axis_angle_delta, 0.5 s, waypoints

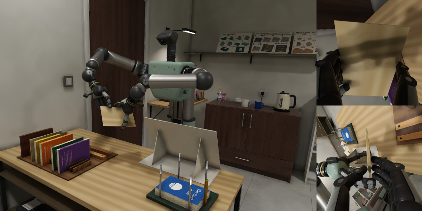R 572 -43 304, -12 67 -73, -9 -74 -66, 8, tips 0 -13 144, 23 13 147, 0 13 147, -23 13 147. L 529 15 252, -10 -70 -70, 31 65 -69, 125, tips 0 72 146, 23 -69 146, 0 -70 148, -23 -69 146. Base. Camera 1349 1002 592, -74 -64 -21, -66 75 4

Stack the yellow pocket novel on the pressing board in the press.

right position: 1.7 -3.6 1.6; rotation: 0.05 0.35 -0.93 12.6; gripper: 1.8; thumb: 0.0 -0.6 0.1; index: 0.0 0.5 0.0; middle: 0.0 0.5 0.0; ring: 0.0 0.4 0.0
left position: 2.5 5.0 -1.3; rotation: 0.51 -0.40 -0.76 8.5; gripper: 11.0; thumb: 0.0 -3.3 0.6; index: 0.0 2.0 0.4; middle: 0.0 1.4 0.4; ring: 0.0 1.9 0.4
base: 0.0 0.0 0.0
